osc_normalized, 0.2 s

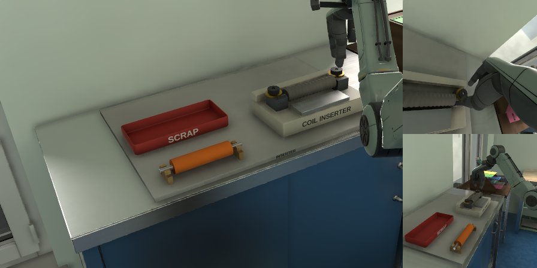R 722 -215 137, 0 0 -100, 94 -34 0, 20, tips 19 29 149, 20 83 150, 8 53 90, -13 48 80. Camera -280 421 644, 82 -22 -52, -31 -95 -9

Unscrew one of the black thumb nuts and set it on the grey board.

[-0.001, 0.000, -0.058, -0.001, -0.002, -0.014, 0.66, 0.000, 0.000, 0.000, 0.000, 0.000, 0.000, 0.000, 0.000, 0.000, 0.000, 0.000, 0.000]
